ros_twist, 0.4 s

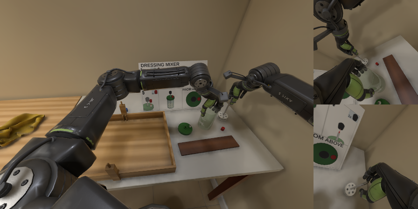R 700 -88 142, 0 -1 -100, 99 12 0, 30, tips 15 24 124, 21 69 125, 4 70 125, -12 70 122, -28 72 109. L 546 1 145, -1 0 -100, -77 64 0, 58, tips 15 -12 124, 21 -85 125, 4 -85 125, -12 -78 122, -28 -80 109. Base. Head 28 41. Camera 99 39 519, 67 36 -66, 47 -88 0

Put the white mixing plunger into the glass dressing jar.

right_twist: {linear: {x: 0.000, y: 0.000, z: 0.000}, angular: {x: 0.00, y: 0.00, z: 0.00}}
right_gripper: {position: 0.030}
right_thumb: {thumb_x: 0.000, thumb_y: 0.000, thumb_z: 0.000}
right_index: {index_x: 0.000, index_y: 0.000, index_z: 0.000}
right_middle: {middle_x: 0.000, middle_y: 0.000, middle_z: 0.000}
right_ring: {ring_x: 0.000, ring_y: 0.000, ring_z: 0.000}
right_little: {little_x: 0.000, little_y: 0.000, little_z: 0.000}
left_twist: {linear: {x: 0.004, y: -0.028, z: -0.092}, angular: {x: -0.02, y: 0.01, z: -0.09}}
left_gripper: {position: 0.043}
left_thumb: {thumb_x: 0.000, thumb_y: 0.000, thumb_z: 0.000}
left_index: {index_x: 0.000, index_y: 0.000, index_z: 0.000}
left_middle: {middle_x: 0.000, middle_y: 0.000, middle_z: 0.000}
left_ring: {ring_x: 0.000, ring_y: 0.000, ring_z: 0.000}
left_little: {little_x: 0.000, little_y: 0.000, little_z: 0.000}
cmd_vel: {linear: {x: 0.000, y: 0.000}, angular: {z: 0.000}}
head: {pan: 0.00, tilt: 0.00}
